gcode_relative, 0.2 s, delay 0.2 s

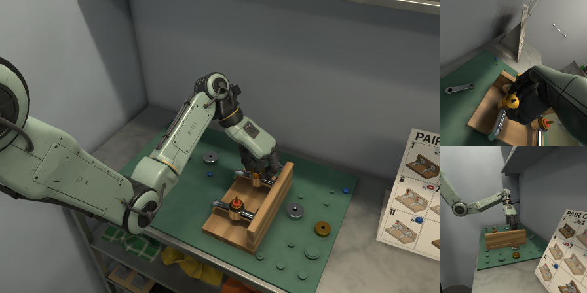R 620 -43 113, 1 0 -100, 14 -99 0, 31, tips 14 31 148, 31 81 150, 7 81 150, -13 52 67. Base. Camera 7 -443 841, 56 49 -66, 64 -77 -3

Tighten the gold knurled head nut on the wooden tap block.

G91 G1 X-0.4 Y0.3 Z0.1 A-0.1 B-0.1 C-0.3 S16.4
M100 (thumb) -0.2 -0.3 1.0
M100 (middle) 0.2 1.2 0.2
